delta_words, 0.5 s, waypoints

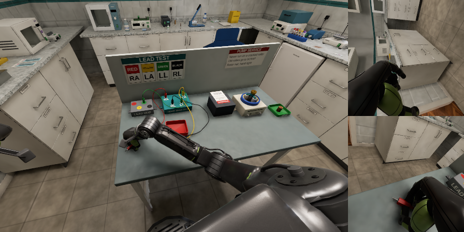R -203 562 340, -13 98 -14, -77 -1 64, 1, tips 18 34 106, 19 57 107, 7 44 68, -9 40 60, -21 41 54. L -547 355 207, -69 71 -13, 18 0 -98, 47, tips 15 -4 123, 15 -89 124, 6 -43 74, -10 -40 66, -22 -39 59. Base. Camera 557, 0 71 70, 100 0 0

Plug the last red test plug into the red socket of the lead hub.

R left 1 up 47 away 10 tipaway 4 ccw 1 tipright 2 close 1t500503499i501496499m500500494r499502497l500501497 L right 0 tipaway 0 close 1t500500500i500500500m500500500r500500500l500500500 B500500500
